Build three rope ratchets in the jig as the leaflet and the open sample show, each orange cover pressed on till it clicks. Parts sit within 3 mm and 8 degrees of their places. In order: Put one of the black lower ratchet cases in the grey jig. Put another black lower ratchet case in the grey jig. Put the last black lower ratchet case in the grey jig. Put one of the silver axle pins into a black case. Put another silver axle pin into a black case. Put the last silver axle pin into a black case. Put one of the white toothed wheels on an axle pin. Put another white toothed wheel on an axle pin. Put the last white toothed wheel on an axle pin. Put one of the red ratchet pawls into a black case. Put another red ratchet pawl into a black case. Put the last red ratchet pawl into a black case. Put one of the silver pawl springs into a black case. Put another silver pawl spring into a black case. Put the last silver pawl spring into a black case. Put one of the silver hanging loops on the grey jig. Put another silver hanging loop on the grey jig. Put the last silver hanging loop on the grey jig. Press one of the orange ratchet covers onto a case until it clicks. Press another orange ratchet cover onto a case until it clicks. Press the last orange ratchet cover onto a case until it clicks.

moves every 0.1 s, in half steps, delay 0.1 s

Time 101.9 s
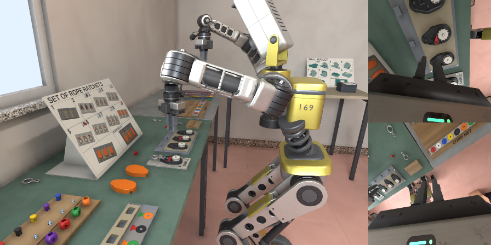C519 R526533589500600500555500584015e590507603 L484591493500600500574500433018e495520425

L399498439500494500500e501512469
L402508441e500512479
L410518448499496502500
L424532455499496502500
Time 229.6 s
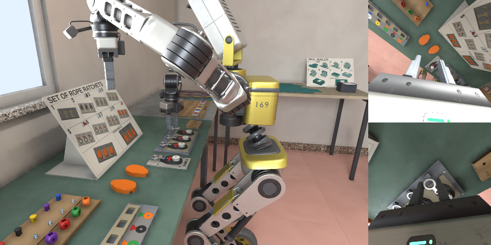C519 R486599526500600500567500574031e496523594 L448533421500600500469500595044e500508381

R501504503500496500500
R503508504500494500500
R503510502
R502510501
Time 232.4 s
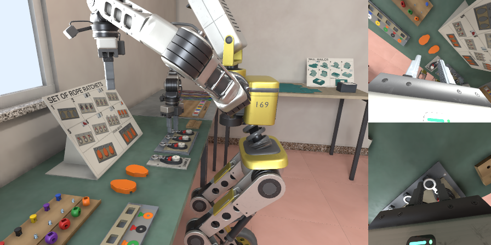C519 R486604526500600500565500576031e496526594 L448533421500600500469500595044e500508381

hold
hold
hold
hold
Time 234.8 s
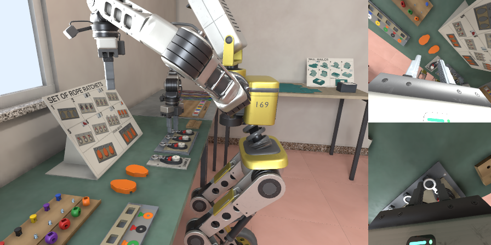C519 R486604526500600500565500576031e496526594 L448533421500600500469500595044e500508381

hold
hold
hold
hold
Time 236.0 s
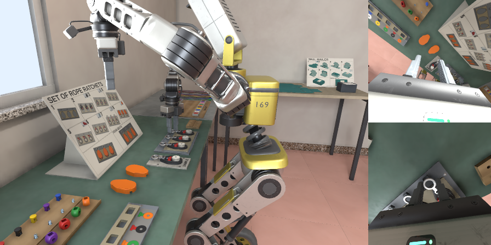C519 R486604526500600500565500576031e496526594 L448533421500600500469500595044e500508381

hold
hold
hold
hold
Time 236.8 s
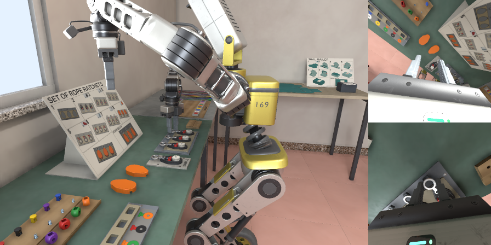C519 R486604526500600500565500576031e496526594 L448533421500600500469500595044e500508381

hold
hold
hold
hold
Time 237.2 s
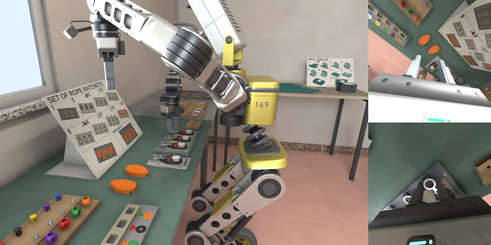C519 R486604526500600500565500576031e496526594 L448533421500600500469500595044e500508381

hold
hold
hold
hold
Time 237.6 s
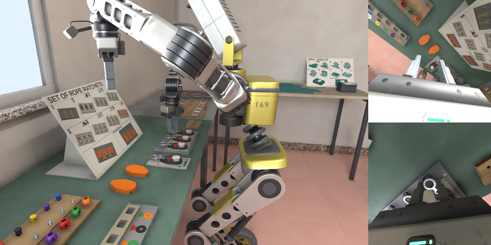C519 R486604526500600500565500576031e496526594 L448533421500600500469500595044e500508381

hold
hold
hold
hold
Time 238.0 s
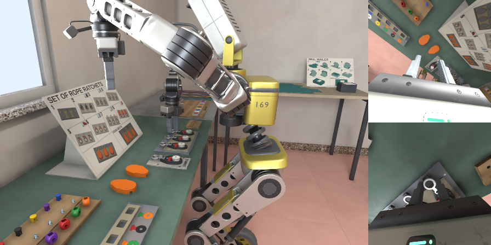C519 R486604526500600500565500576031e496526594 L448533421500600500469500595044e500508381

hold
hold
hold
hold
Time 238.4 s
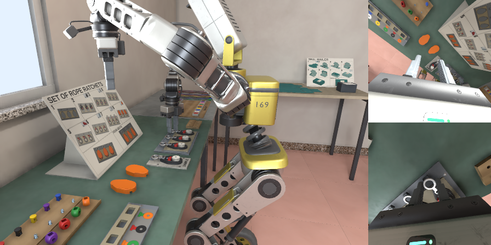C519 R486604526500600500565500576031e496526594 L448533421500600500469500595044e500508381

hold
hold
hold
hold
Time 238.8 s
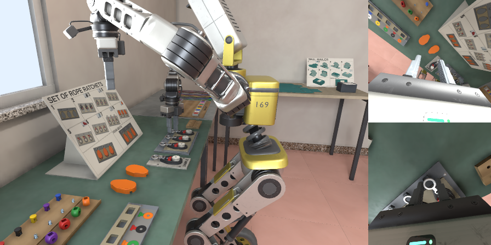C519 R486604526500600500565500576031e496526594 L448533421500600500469500595044e500508381

hold
hold
hold
hold
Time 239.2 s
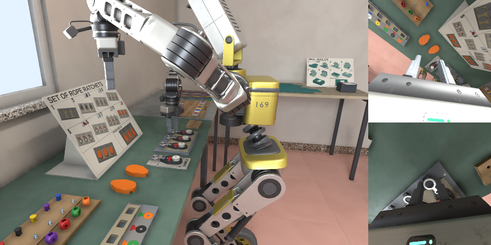C519 R486604526500600500565500576031e496526594 L448533421500600500469500595044e500508381

hold
hold
hold
hold
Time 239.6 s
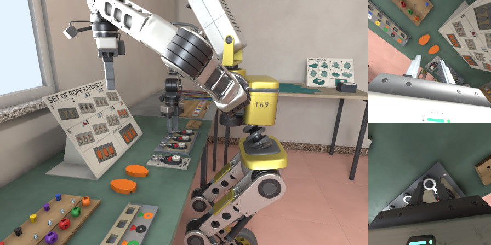C519 R486604526500600500565500576031e496526594 L448533421500600500469500595044e500508381

hold
hold
hold
hold
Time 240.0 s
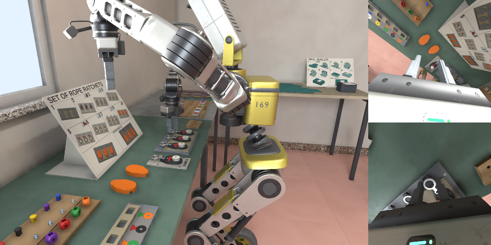C519 R486604526500600500565500576031e496526594 L448533421500600500469500595044e500508381

hold
hold
hold
hold
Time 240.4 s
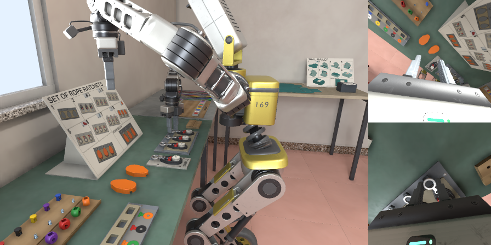C519 R486604526500600500565500576031e496526594 L448533421500600500469500595044e500508381

hold
hold
hold
hold
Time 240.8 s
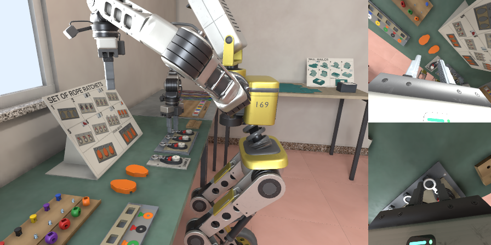C519 R486604526500600500565500576031e496526594 L448533421500600500469500595044e500508381

hold
hold
hold
hold
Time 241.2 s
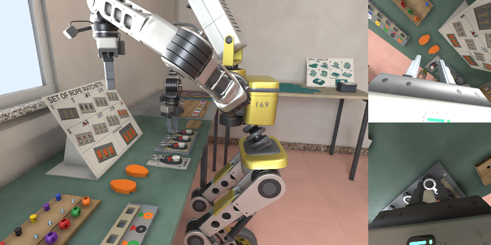C519 R486604526500600500565500576031e496526594 L448533421500600500469500595044e500508381

hold
hold
hold
hold
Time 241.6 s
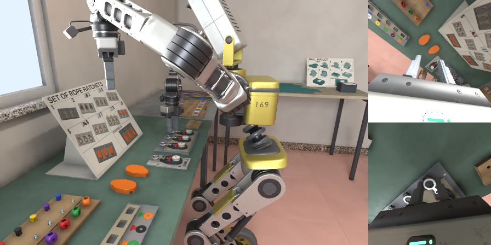C519 R486604526500600500565500576031e496526594 L448533421500600500469500595044e500508381

hold
hold
hold
hold
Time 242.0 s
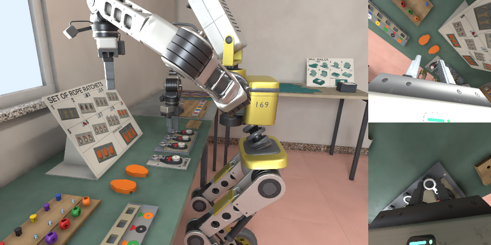C519 R486604526500600500565500576031e496526594 L448533421500600500469500595044e500508381

hold
hold
hold
hold
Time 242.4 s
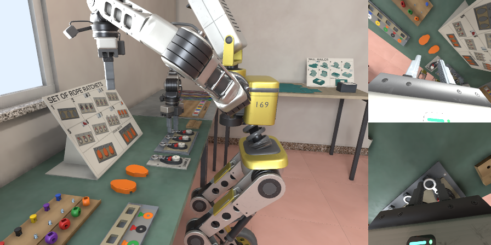C519 R486604526500600500565500576031e496526594 L448533421500600500469500595044e500508381

hold
hold
hold
hold
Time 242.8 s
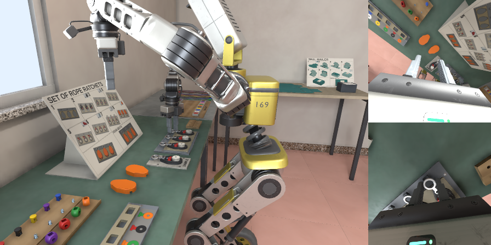C519 R486604526500600500565500576031e496526594 L448533421500600500469500595044e500508381

hold
hold
hold
hold
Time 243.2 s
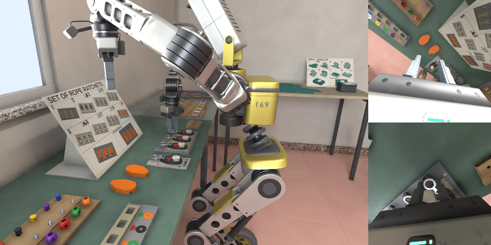C519 R486604526500600500565500576031e496526594 L448533421500600500469500595044e500508381

hold
hold
hold
hold
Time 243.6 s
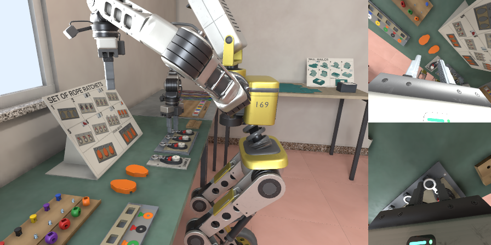C519 R486604526500600500565500576031e496526594 L448533421500600500469500595044e500508381

hold
hold
hold
hold
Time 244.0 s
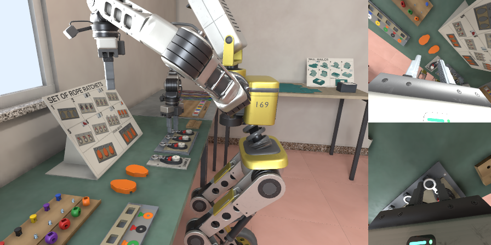C519 R486604526500600500565500576031e496526594 L448533421500600500469500595044e500508381

hold
hold
hold
hold
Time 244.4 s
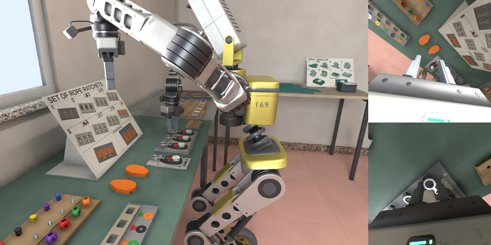C519 R486604526500600500565500576031e496526594 L448533421500600500469500595044e500508381

hold
hold
hold
hold
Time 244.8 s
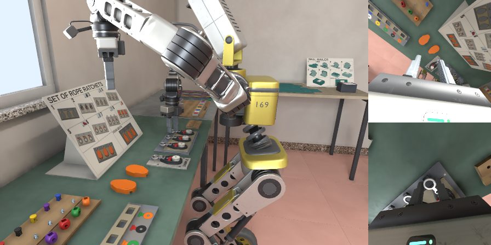C519 R486604526500600500565500576031e496526594 L448533421500600500469500595044e500508381

hold
hold
hold
hold
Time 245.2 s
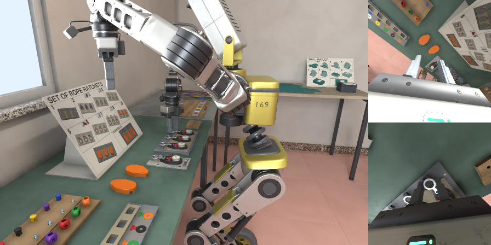C519 R486604526500600500565500576031e496526594 L448533421500600500469500595044e500508381

hold
hold
hold
hold
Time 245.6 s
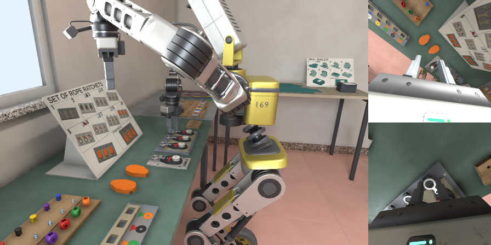C519 R486604526500600500565500576031e496526594 L448533421500600500469500595044e500508381

hold
hold
hold
hold
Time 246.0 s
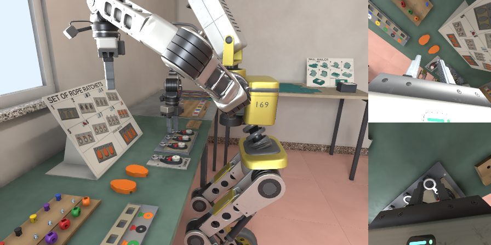C519 R486604526500600500565500576031e496526594 L448533421500600500469500595044e500508381

hold
hold
hold
hold
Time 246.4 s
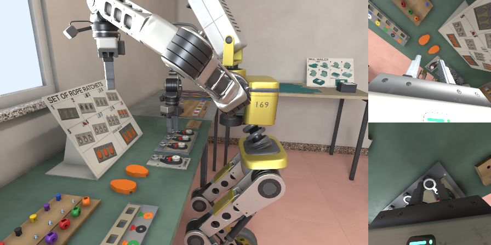C519 R486604526500600500565500576031e496526594 L448533421500600500469500595044e500508381

hold
hold
hold
hold
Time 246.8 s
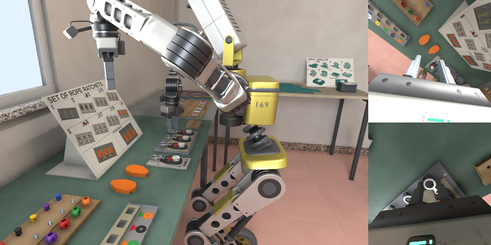C519 R486604526500600500565500576031e496526594 L448533421500600500469500595044e500508381

hold
hold
hold
hold
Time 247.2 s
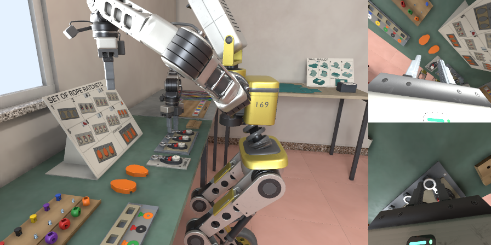C519 R486604526500600500565500576031e496526594 L448533421500600500469500595044e500508381

hold
hold
hold
hold
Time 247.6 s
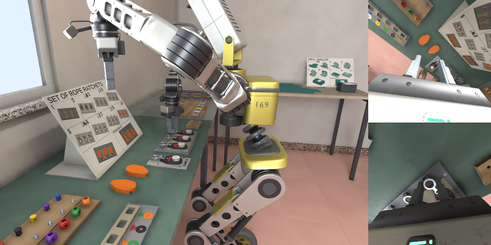C519 R486604526500600500565500576031e496526594 L448533421500600500469500595044e500508381

hold
hold
hold
hold
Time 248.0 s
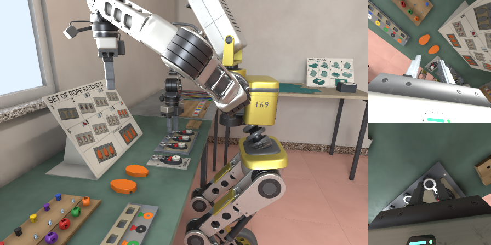C519 R486604526500600500565500576031e496526594 L448533421500600500469500595044e500508381

hold
hold
hold
hold
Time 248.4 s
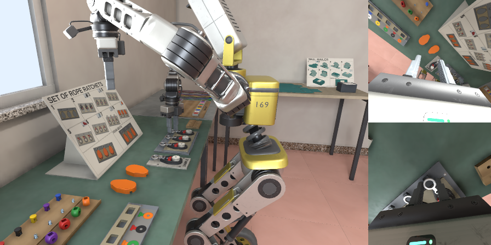C519 R486604526500600500565500576031e496526594 L448533421500600500469500595044e500508381

hold
hold
hold
hold
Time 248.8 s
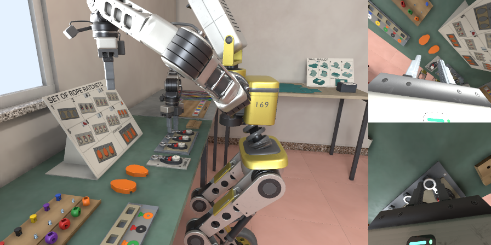C519 R486604526500600500565500576031e496526594 L448533421500600500469500595044e500508381

hold
hold
hold
hold
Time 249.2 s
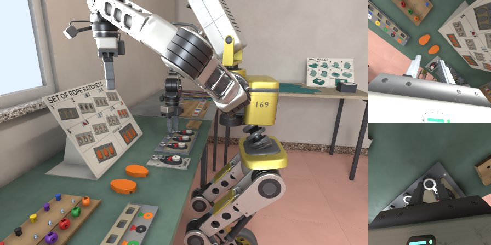C519 R486604526500600500565500576031e496526594 L448533421500600500469500595044e500508381

hold
hold
hold
hold
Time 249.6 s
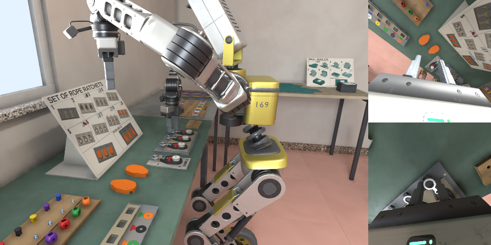C519 R486604526500600500565500576031e496526594 L448533421500600500469500595044e500508381

hold
hold
hold
hold
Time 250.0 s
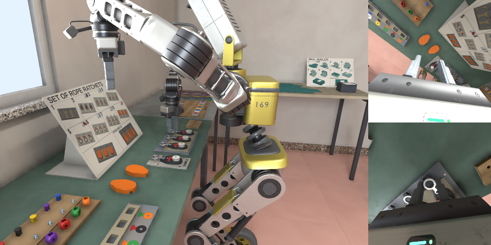C519 R486604526500600500565500576031e496526594 L448533421500600500469500595044e500508381

hold
hold
hold
hold
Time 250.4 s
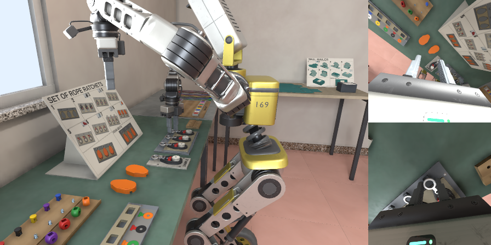C519 R486604526500600500565500576031e496526594 L448533421500600500469500595044e500508381

hold
R500500500500498500513
hold
hold
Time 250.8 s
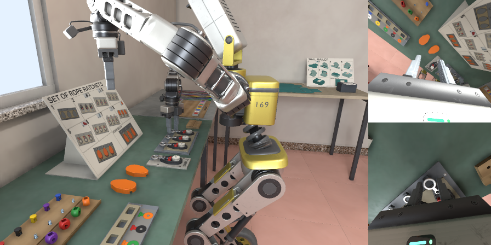C519 R486604526500600500565500576044e496526594 L448533421500600500469500595044e500508381

hold
R500496500
R500482500
R495464504
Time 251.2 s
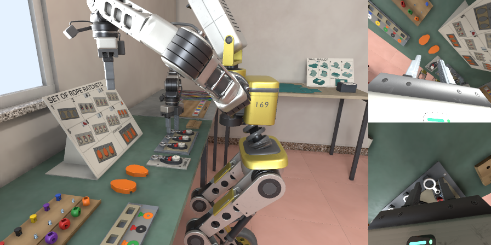C519 R486603526500600500565500576044e496526594 L448533421500600500469500595044e500508381

R483450511500496500500
R461444524500492500500
R431452542500484500500
R406466558500478500500e522498519
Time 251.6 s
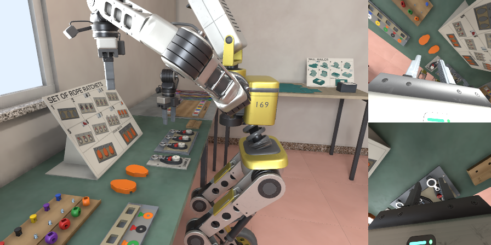C519 R480592530500600500561500579044e499522597 L448533421500600500469500595044e500508381

R394482567500476500500
R391492568502474501500
R390498567502474501500
R388500561502472501500
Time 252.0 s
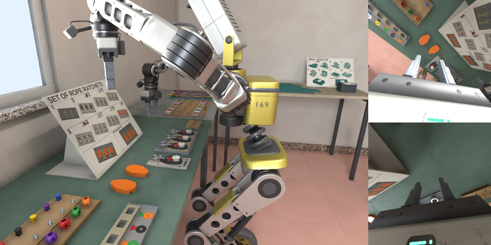C519 R458589544500600500546500589044e502524600 L448533421500600500469500595044e500508381

R385502555500472500500e466510470
R381502541502474501500
R377502516501474503500
R383510492501476503500
